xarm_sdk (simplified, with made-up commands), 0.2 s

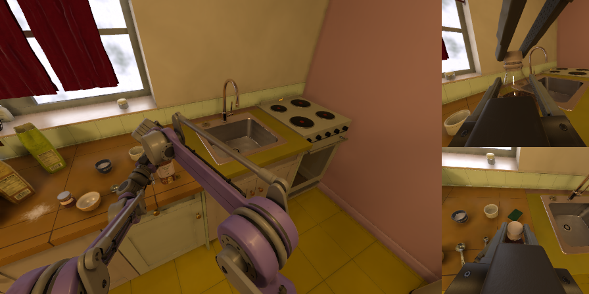R 717 -74 277, 81 -12 -57, -15 -99 0, 35. L 726 -81 218, 74 -64 17, -65 -76 0, 62. Camera 34 -40 698, 70 -36 -61, -46 -89 0
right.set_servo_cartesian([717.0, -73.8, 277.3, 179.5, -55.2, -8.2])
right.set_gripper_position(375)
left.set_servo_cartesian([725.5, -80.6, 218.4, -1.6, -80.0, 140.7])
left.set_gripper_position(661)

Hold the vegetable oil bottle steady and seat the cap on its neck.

right.set_servo_cartesian([717.5, -73.4, 275.4, 179.8, -54.7, -18.0])
right.set_gripper_position(270)
left.set_servo_cartesian([726.2, -80.9, 217.9, -1.4, -80.2, 140.4])
left.set_gripper_position(599)
